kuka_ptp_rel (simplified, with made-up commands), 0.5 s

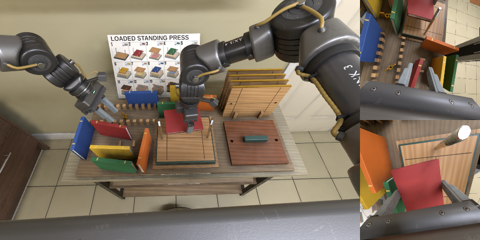R joints 93 4 -120 93 -58 -5 82, 513 -52 128, 10 3 -99, -99 -10 -11, 105. L joints 98 40 -124 96 -42 27 55, 508 227 185, -16 -47 -87, -99 11 13, 38. Torso joints 859. Base. Camera 121 -3 721, 55 -3 -84, -6 -100 0

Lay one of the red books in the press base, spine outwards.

R: PTP_REL {A1 -3.44, A2 -1.62, A3 -0.79, A4 -8.57, A5 -0.80, A6 5.90, A7 -0.09}
R: GRIP(94.0)
L: PTP_REL {A1 -3.38, A2 3.05, A3 1.22, A4 -1.21, A5 -0.68, A6 -2.68, A7 -12.66}
SET_torso({t1 2.0})
